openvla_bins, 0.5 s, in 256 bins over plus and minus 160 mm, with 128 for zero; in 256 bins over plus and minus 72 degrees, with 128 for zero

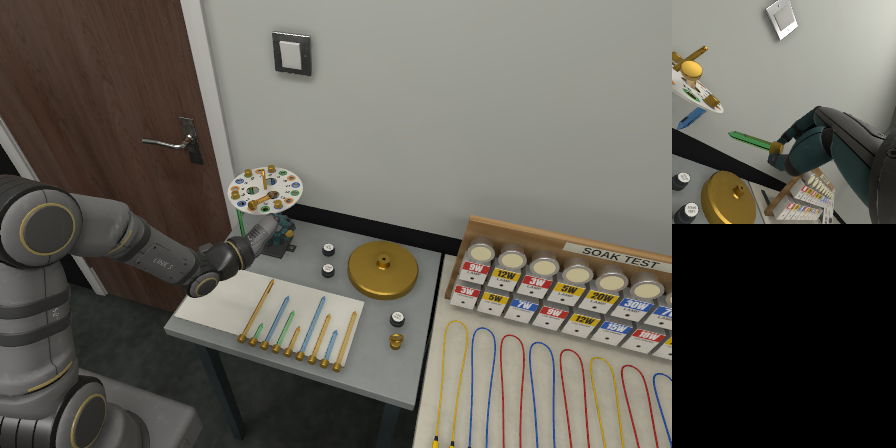R -99 19 873, 54 14 83, 49 -85 -18, 3, tips 13 27 104, 14 52 105, 4 34 53. Base. Camera 847, 1 -72 -69

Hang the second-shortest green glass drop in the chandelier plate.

147 60 122 106 124 82 0 128 128 128 128 128 128 128 128 128 128 128 128
